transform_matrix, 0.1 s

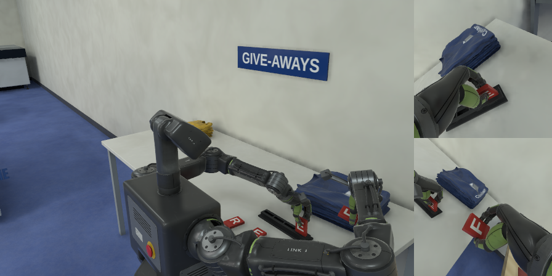R 529 -251 230, 8 14 -99, 94 30 12, 45, tips 15 19 124, 24 78 125, 6 78 125, -10 43 56, -22 41 51. L 559 -21 70, 4 -9 -100, -100 -2 -3, 6, tips 15 -37 123, 23 -58 124, 5 -58 124, -10 -43 56, -22 -41 51. Base. Camera -340 -766 828, 51 79 -34, 83 -55 -3
right matrix: -0.317 0.945 0.081 0.529 0.942 0.304 0.139 -0.251 0.107 0.120 -0.987 0.230; gripper: 0.045; thumb: 0.015 0.019 0.124; index: 0.024 0.078 0.125; middle: 0.006 0.078 0.125; ring: -0.010 0.043 0.056; little: -0.022 0.041 0.051
left matrix: 0.016 -0.999 0.036 0.559 -0.996 -0.019 -0.092 -0.021 0.093 -0.034 -0.995 0.070; gripper: 0.006; thumb: 0.015 -0.037 0.123; index: 0.023 -0.058 0.124; middle: 0.005 -0.058 0.124; ring: -0.010 -0.043 0.056; little: -0.022 -0.041 0.051
base: 0.000 0.000 0.000

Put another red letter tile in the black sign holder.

right matrix: -0.317 0.945 0.079 0.529 0.942 0.305 0.138 -0.250 0.107 0.118 -0.987 0.230; gripper: 0.030; thumb: 0.017 0.040 0.119; index: 0.023 0.068 0.124; middle: 0.006 0.067 0.123; ring: -0.011 0.042 0.057; little: -0.022 0.041 0.050
left matrix: 0.015 -0.999 0.035 0.559 -0.995 -0.018 -0.099 -0.021 0.100 -0.033 -0.994 0.067; gripper: 0.000; thumb: 0.017 -0.059 0.114; index: 0.021 -0.044 0.118; middle: 0.005 -0.049 0.120; little: -0.021 -0.041 0.052
